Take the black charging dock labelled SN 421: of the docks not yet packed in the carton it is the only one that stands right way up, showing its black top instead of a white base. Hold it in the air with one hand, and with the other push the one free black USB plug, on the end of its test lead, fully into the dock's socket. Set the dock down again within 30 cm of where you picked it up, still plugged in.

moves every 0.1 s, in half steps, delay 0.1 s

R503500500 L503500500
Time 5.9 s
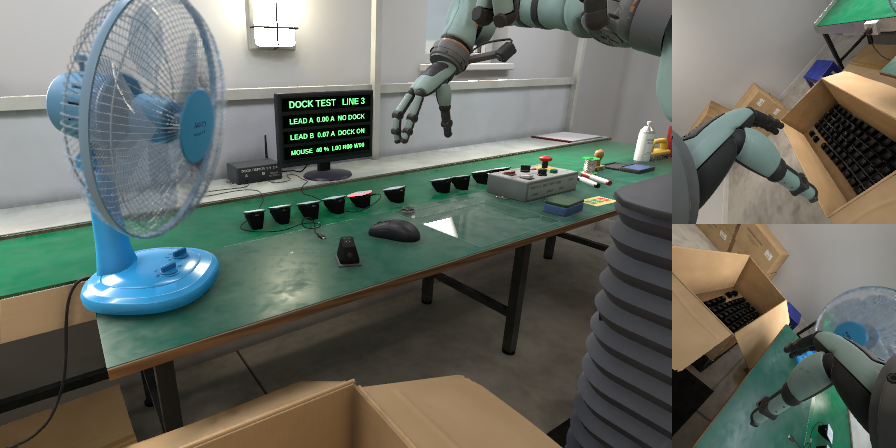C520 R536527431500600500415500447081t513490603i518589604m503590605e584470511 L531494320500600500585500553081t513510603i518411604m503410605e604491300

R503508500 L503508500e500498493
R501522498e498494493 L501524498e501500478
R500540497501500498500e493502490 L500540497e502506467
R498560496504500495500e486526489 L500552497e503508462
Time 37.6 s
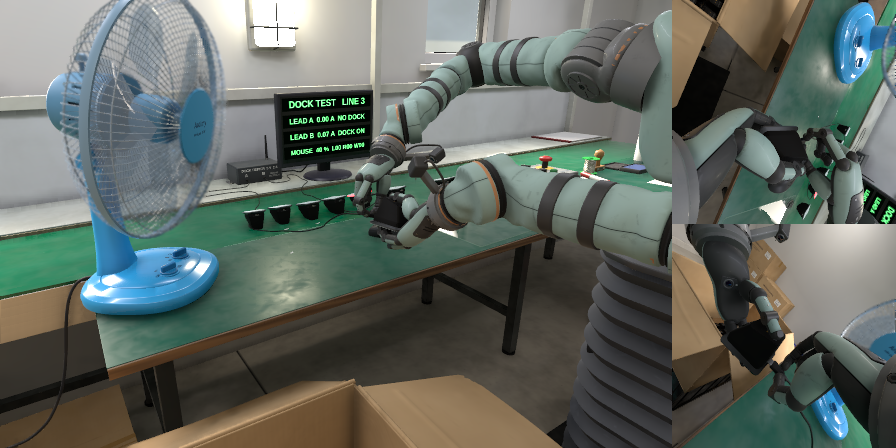C520 R512561425485596476440472425002t515528591i515548592m505538552e575501507 L520557419463495593530405506038t513485604i517435605m504435605e597534330

R508500496
R508496496
R508500496
R508506496 Lt503460483m500514496
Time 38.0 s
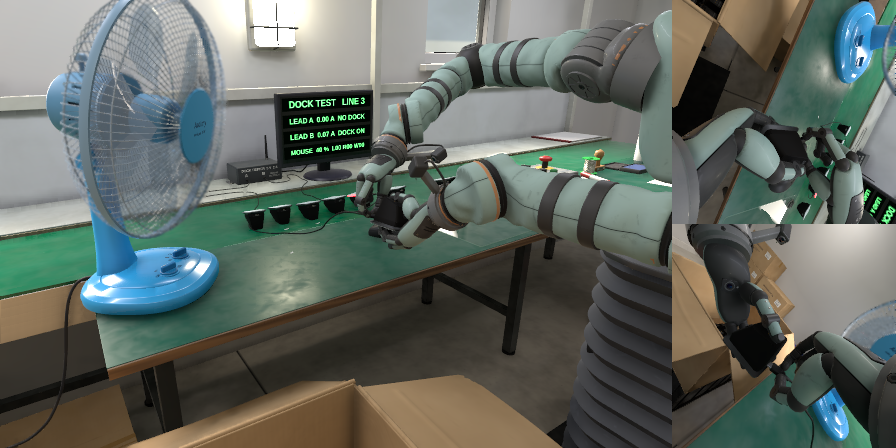C520 R512561425485596476440472425002t513528591i515548592m505538552e575501507 L521557420464495593530405506038t513486604i517435605m504435605e597534330

R508502496
R507496498
R507498498 L499498502500500503500
R507504498
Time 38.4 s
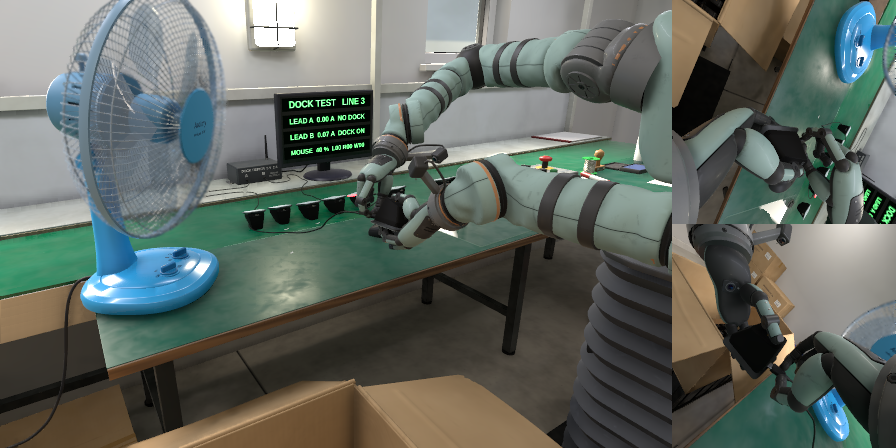C520 R513561425485596476440472425002t512529590i515548592m505538552e575502507 L521557420464495593530405506038t510486604i516435605m503435605e597534330

R507504498 L499500502
hold
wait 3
Lt506461483
R507502498
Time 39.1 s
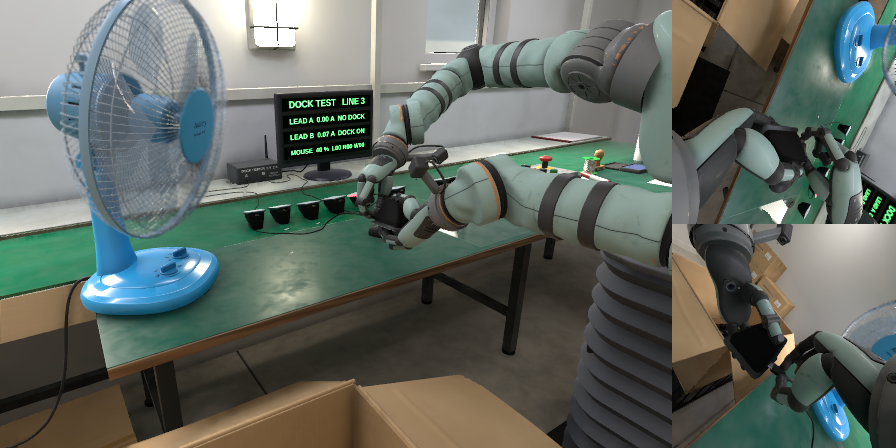C520 R513562425485596476440472425002t512529590i515548592m505538552e575502507 L521557419464495593530405506038t510485604i516435605m503435605e597534330

R510502500
R513500502
R512502501
R508506499
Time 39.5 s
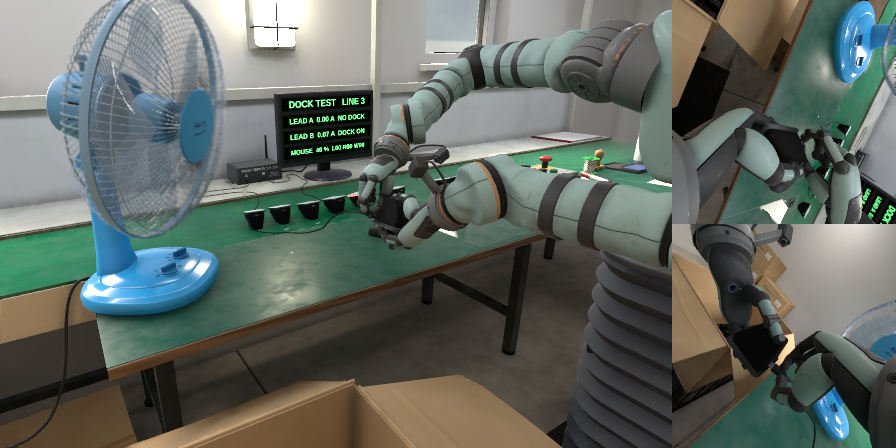C520 R514561425485596476440472425002t512529590i515549592m505538552e576502507 L521557420464495593530405506038t511486604i516435605m503435605e597534330

R508502499
R510496497
R510500497t505512494i503486491 Lt507460484m501514497
R507506498
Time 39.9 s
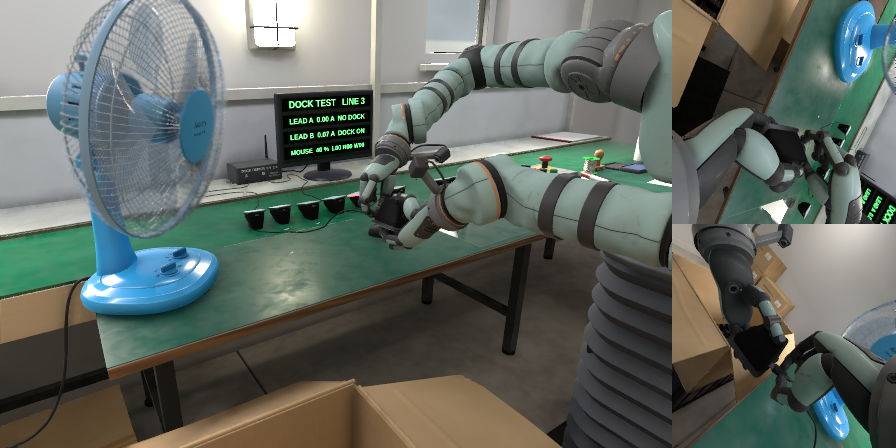C520 R514561425485596476440472425002t512529590i515549592m505538552e577502507 L521557420464495593530405506038t511486604i516435605m503435605e597534330

R504502498
R507496498
R507498498
R507504498
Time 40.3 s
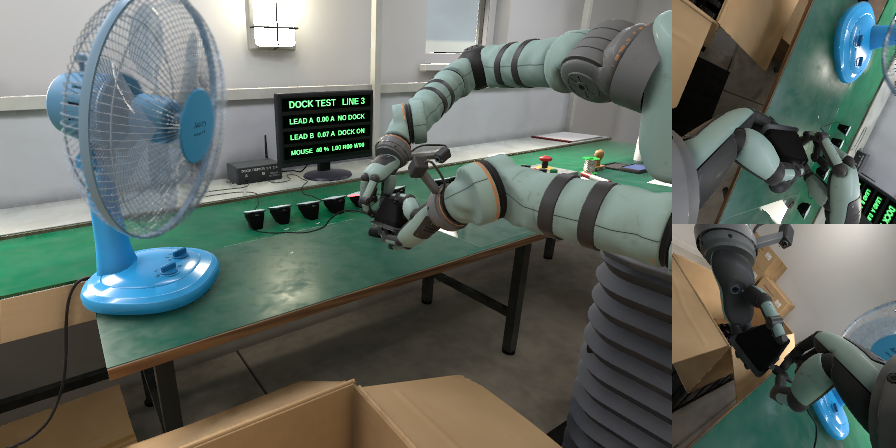C520 R514561425485596476440472425002t513528591i516548592m505538552e577502507 L521557419464495593530405506038t512486604i516435605m503435605e597534330

hold
hold
hold
hold
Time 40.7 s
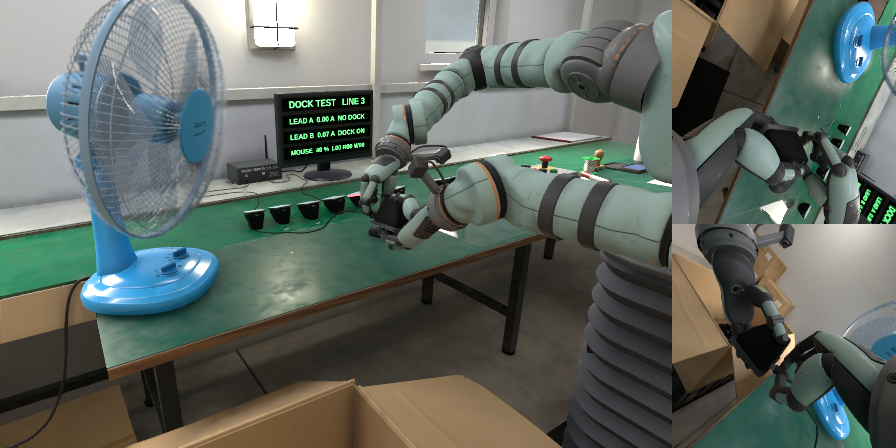C520 R514562425485596476440472425002t514528591i516548592m505538552e577502507 L521557419464495593530405506038t512486604i516435605m503435605e597534330

hold
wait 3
R499500504
R492500511
R483500520
